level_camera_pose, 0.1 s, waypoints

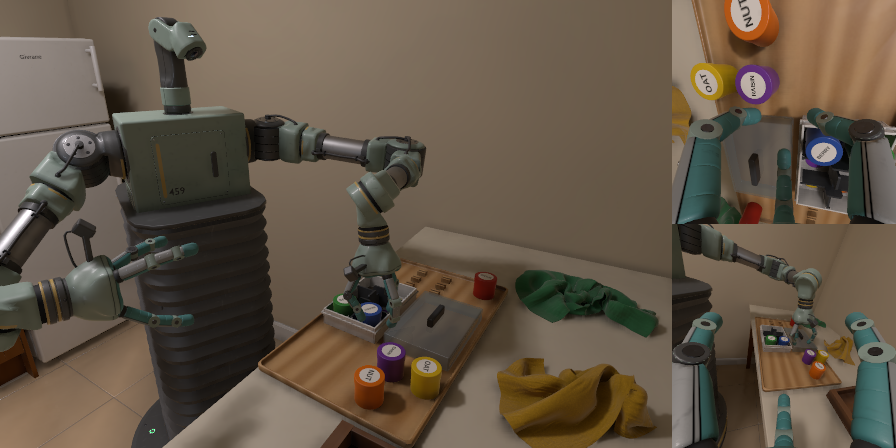R -253 318 598, 78 7 63, 59 27 -76, 142, tips 0 -82 147, 71 41 147, -71 41 147. L 86 485 726, 10 98 -16, -99 11 8, 60, tips 0 38 146, 33 -19 146, -33 -19 147. Base. Camera 1384, 0 37 93, 100 1 0
R437580400578507563559527424142t500500500i500500500m500500500 L522621432510598484401511508060t500500500i500500500m500500500 B500500500

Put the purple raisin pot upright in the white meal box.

R437579400578507563559527424142 L525623416518594470404524516060t500499500
